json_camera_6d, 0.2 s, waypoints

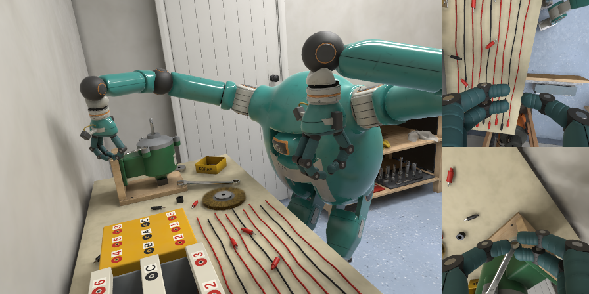R -351 40 1033, 8 89 44, -93 -10 36, 5, tips 0 -14 130, 12 10 130, -12 6 130. L 206 56 635, 11 95 29, 92 -21 34, 14, tips 0 16 130, 12 -15 131, -12 -15 131. Base. Camera 1282, -12 -95 -29
{"right": {"position": [-0.351, 0.040, 1.033], "rotation": [-0.368, 0.435, -0.821, -0.926, -0.099, 0.363], "gripper": 0.005, "thumb": [0.000, -0.014, 0.130], "index": [0.012, 0.010, 0.130], "middle": [-0.012, 0.006, 0.130]}, "left": {"position": [0.206, 0.056, 0.635], "rotation": [-0.385, -0.228, 0.894, 0.916, -0.214, 0.340], "gripper": 0.014, "thumb": [0.000, 0.016, 0.130], "index": [0.012, -0.015, 0.131], "middle": [-0.012, -0.015, 0.131]}, "base": [0.000, 0.000, 0.000]}

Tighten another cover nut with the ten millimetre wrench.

{"right": {"position": [-0.355, 0.040, 1.037], "rotation": [-0.381, 0.435, -0.816, -0.921, -0.102, 0.375], "gripper": 0.000, "thumb": [0.000, -0.004, 0.125], "index": [0.012, 0.003, 0.126], "middle": [-0.012, -0.001, 0.126]}, "left": {"position": [0.205, 0.056, 0.636], "rotation": [-0.385, -0.228, 0.894, 0.916, -0.215, 0.339], "gripper": 0.014, "thumb": [0.000, 0.015, 0.129], "index": [0.012, -0.015, 0.131], "middle": [-0.012, -0.015, 0.131]}, "base": [0.000, 0.000, 0.000]}
